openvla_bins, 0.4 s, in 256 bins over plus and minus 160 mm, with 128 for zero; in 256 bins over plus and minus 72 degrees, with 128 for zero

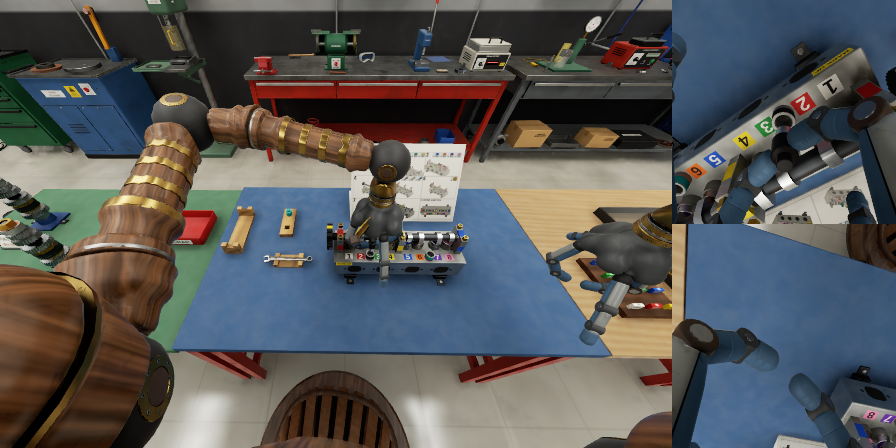R 562 139 532, 0 66 75, -87 -37 33, 20, tips 0 -20 163, 146 0 157, 0 20 163, -146 0 157. L 104 64 655, -1 66 75, -99 12 -11, 17, tips 0 18 162, 116 0 177, 0 -19 162, -116 0 176. Base. Head 10 48. Camera 689, 0 -66 -75

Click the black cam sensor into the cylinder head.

128 128 128 128 128 128 27 128 128 128 128 128 128 128 128 128 128 128 128 129 131 130 128 128 128 3 128 128 128 128 128 128 128 128 128 128 128 128 128 128 128 128 128
